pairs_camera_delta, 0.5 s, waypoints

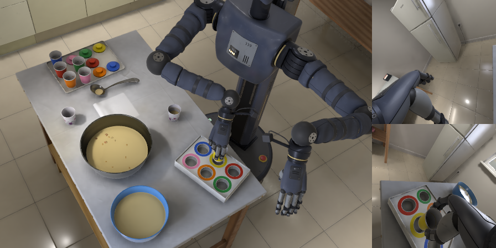R 139 105 1695, -8 59 81, -26 77 -59, 46, tips 15 16 124, 24 77 125, 6 78 125, -10 41 60, -21 40 54. L 298 223 1338, -8 59 80, 17 -78 60, 96, tips 15 12 123, 21 -106 124, 4 -106 125, -13 -107 122, -28 -104 102. Base. Camera 1522, 8 -59 -80

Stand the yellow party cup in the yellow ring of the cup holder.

R: position x=-1 y=+5 z=+8 rotation rx=-0.1 ry=+0.0 rz=+0.0 grip=-15 thumb thumb_x=+0 thumb_y=+5 thumb_z=+0 index index_x=-1 index_y=-2 index_z=+0 middle middle_x=+0 middle_y=-2 middle_z=+0 ring ring_x=+0 ring_y=+0 ring_z=+0 little little_x=+0 little_y=+0 little_z=+0 | L: position x=+0 y=+0 z=-1 | base forward=+0 left=+0 turn_left=+0.0
